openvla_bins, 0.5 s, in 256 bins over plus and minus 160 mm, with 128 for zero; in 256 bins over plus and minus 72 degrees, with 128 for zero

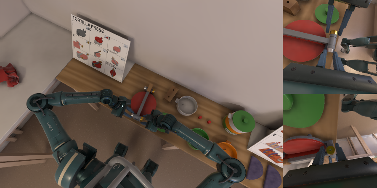R 16 153 869, -54 10 84, -38 86 -35, 34. L -66 119 877, 52 51 68, -39 85 -35, 21. Base. Camera 923, 2 -37 -93

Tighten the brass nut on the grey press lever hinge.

128 128 128 128 128 128 4 128 128 128 128 128 128 0 128 128 128
